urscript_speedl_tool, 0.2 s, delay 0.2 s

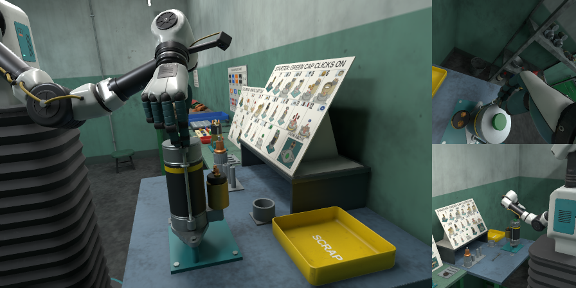R -69 109 467, 3 100 -1, -8 -1 -100, 2, tips 15 36 124, 23 54 125, 7 53 125, -10 40 63, -21 39 57. Base. Camera 361, -2 25 97, 100 7 0

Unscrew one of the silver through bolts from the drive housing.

speedl(in_tool([-0.004, 0.003, -0.001, 0.01, -0.03, -1.55]), a=5)
rq_move(255)
set_thumb([0.000, 0.000, 0.000])
set_index([0.000, 0.000, 0.000])
set_middle([0.000, 0.000, 0.000])
set_ring([0.000, 0.000, -0.009])
set_little([-0.002, -0.001, -0.008])
set_base([0.000, 0.000, 0.00])
